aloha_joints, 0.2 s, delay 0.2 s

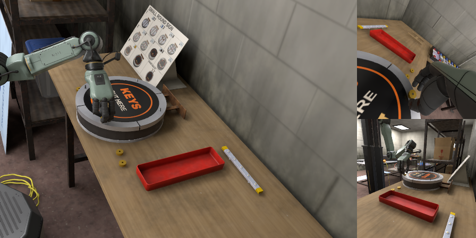R joints 23 12 104 -38 -104 67, 480 -296 112, 0 0 -100, -23 -97 0, 33, tips 19 30 148, 31 82 150, 8 82 150, -13 49 79. Torso joints 708. Base. Camera -54 -1223 908, 57 57 -59, 78 -61 16
[0.400, 0.202, 1.807, -0.657, -1.822, 1.167, 0.29, 0.019, 0.030, 0.148, 0.031, 0.082, 0.150, 0.008, 0.082, 0.150, -0.013, 0.049, 0.079, 0.708, 0.000, 0.000, 0.000]

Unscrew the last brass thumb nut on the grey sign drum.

[0.400, 0.191, 1.782, -0.651, -1.790, 1.187, 0.29, 0.019, 0.030, 0.148, 0.031, 0.083, 0.149, 0.008, 0.082, 0.150, -0.014, 0.049, 0.079, 0.708, 0.000, 0.000, 0.000]
